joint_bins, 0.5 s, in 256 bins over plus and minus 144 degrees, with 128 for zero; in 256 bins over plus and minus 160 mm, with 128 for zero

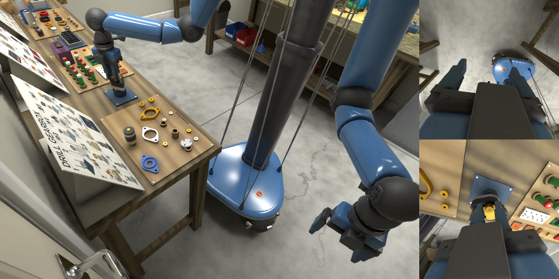R joints 46 17 83 0 -100 -66, 397 -546 910, 0 0 -100, 33 -94 0, 25. L joints 25 14 90 0 -104 -25, 476 404 924, 0 0 -100, 0 -100 0, 94. Torso joints 788. Base. Camera 832 242 1484, -56 -36 -75, -61 79 7

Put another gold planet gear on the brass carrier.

128 128 132 128 124 128 59 128 128 128 128 128 128 255 128 128 128 128
